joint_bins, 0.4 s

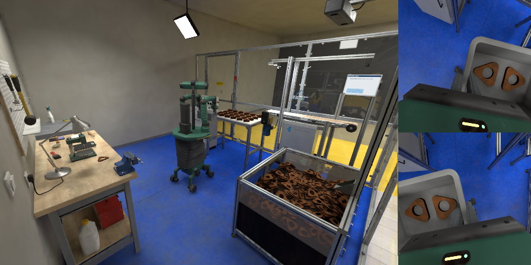R joints 12 -12 19 105 4 77 7, 385 -142 1043, 17 2 -98, 0 -100 -2, 13. L joints -19 -12 -8 105 -3 77 11, 387 144 1044, 18 -1 -98, 0 -100 1, 13. Torso joints 473. Base. Camera -1788 -1540 1647, 74 58 -33, 62 -79 0

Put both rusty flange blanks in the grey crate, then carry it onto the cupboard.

128 128 128 128 128 128 128 0 128 128 128 128 128 128 128 0 128 142 179 150
